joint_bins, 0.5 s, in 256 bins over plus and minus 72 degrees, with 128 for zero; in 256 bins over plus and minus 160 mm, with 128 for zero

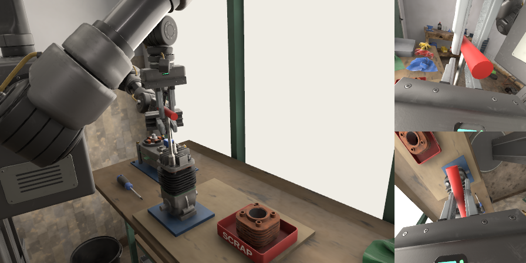R joints 131 3 -96 118 -66 34 123, 360 -8 365, 0 -1 -100, -100 6 0, 19. L joints 84 40 -112 127 12 17 -110, 356 -18 323, -22 -97 0, -97 22 0, 22. Torso joints 821. Base. Camera 98 -724 565, 41 85 -32, 89 -46 -6

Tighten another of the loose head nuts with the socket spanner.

135 129 129 120 125 138 112 1 128 128 128 126 128 130 129 50 128 128 128 128
